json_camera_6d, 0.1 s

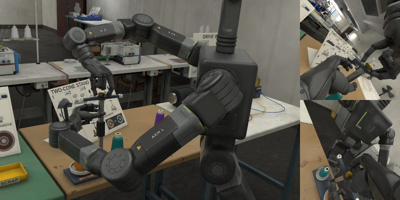R -184 -26 1209, -6 94 32, 94 17 -31, 32, tips 15 23 124, 23 70 125, 6 70 125, -10 40 66, -22 39 59. L -198 42 1229, 81 -14 57, 59 29 -76, 44, tips 15 -17 124, 24 -76 125, 6 -76 125, -10 -41 66, -22 -39 60. Base. Camera 711, 7 -94 -32
{"right": {"position": [-0.184, -0.026, 1.209], "rotation": [0.343, -0.284, 0.895, 0.937, 0.167, -0.306], "gripper": 0.032, "thumb": [0.015, 0.023, 0.124], "index": [0.023, 0.070, 0.125], "middle": [0.006, 0.070, 0.125], "ring": [-0.010, 0.040, 0.066], "little": [-0.022, 0.039, 0.059]}, "left": {"position": [-0.198, 0.042, 1.229], "rotation": [0.067, -0.946, -0.317, 0.586, 0.294, -0.755], "gripper": 0.044, "thumb": [0.015, -0.017, 0.124], "index": [0.024, -0.076, 0.125], "middle": [0.006, -0.076, 0.125], "ring": [-0.010, -0.041, 0.066], "little": [-0.022, -0.039, 0.060]}, "base": [0.000, 0.000, 0.000]}

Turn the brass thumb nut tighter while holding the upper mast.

{"right": {"position": [-0.184, -0.026, 1.209], "rotation": [0.343, -0.284, 0.895, 0.937, 0.167, -0.306], "gripper": 0.032, "thumb": [0.015, 0.022, 0.124], "index": [0.023, 0.070, 0.125], "middle": [0.006, 0.070, 0.125], "ring": [-0.010, 0.040, 0.066], "little": [-0.022, 0.040, 0.059]}, "left": {"position": [-0.198, 0.042, 1.229], "rotation": [0.066, -0.946, -0.317, 0.586, 0.294, -0.755], "gripper": 0.044, "thumb": [0.015, -0.017, 0.124], "index": [0.024, -0.077, 0.125], "middle": [0.007, -0.076, 0.125], "ring": [-0.010, -0.041, 0.066], "little": [-0.021, -0.039, 0.060]}, "base": [0.000, 0.000, 0.000]}
